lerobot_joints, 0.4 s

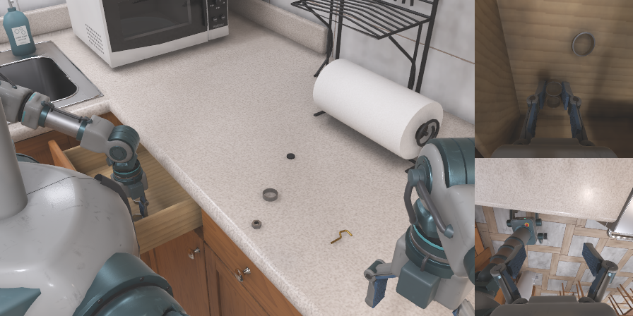R joints 10 107 20 132 -59 97 -134, 288 -349 1092, 0 0 -100, 0 -100 0, 96. L joints 88 78 -115 121 71 -64 -52, 344 381 755, 0 1 -100, 99 -16 0, 28. Torso joints 318. Base. Camera -76 -456 1573, 55 60 -59, 72 -69 -3
{"right_j1.pos": 10.3, "right_j2.pos": 107.2, "right_j3.pos": 19.7, "right_j4.pos": 132.3, "right_j5.pos": -59.4, "right_j6.pos": 96.7, "right_j7.pos": -133.8, "right_grip.pos": 100, "left_j1.pos": 87.7, "left_j2.pos": 78.5, "left_j3.pos": -115.4, "left_j4.pos": 120.7, "left_j5.pos": 71.0, "left_j6.pos": -64.4, "left_j7.pos": -52.2, "left_grip.pos": 29, "t1.pos": 318.1, "forward.pos": 0.0, "left.pos": 0.0, "turn_left.pos": 0.0}

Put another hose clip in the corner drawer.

{"right_j1.pos": 10.2, "right_j2.pos": 107.3, "right_j3.pos": 19.7, "right_j4.pos": 132.3, "right_j5.pos": -59.4, "right_j6.pos": 96.7, "right_j7.pos": -133.8, "right_grip.pos": 100, "left_j1.pos": 87.1, "left_j2.pos": 78.1, "left_j3.pos": -115.6, "left_j4.pos": 120.4, "left_j5.pos": 70.1, "left_j6.pos": -63.8, "left_j7.pos": -51.7, "left_grip.pos": 57, "t1.pos": 318.1, "forward.pos": 0.1, "left.pos": 0.0, "turn_left.pos": 0.0}
